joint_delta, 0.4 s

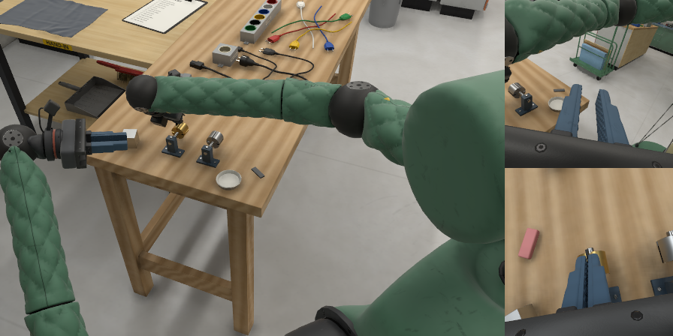R joints 76 0 -87 55 -139 91 101, 1010 95 88, 42 -42 -81, -70 -71 0, 2. L joints 33 25 -3 89 113 -100 119, 788 268 245, -17 -98 -14, -99 17 0, 18. Torso joints 698. Camera -65 320 951, 66 -28 -70, -39 -92 0

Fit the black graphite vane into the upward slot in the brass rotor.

R499500499499499499500498
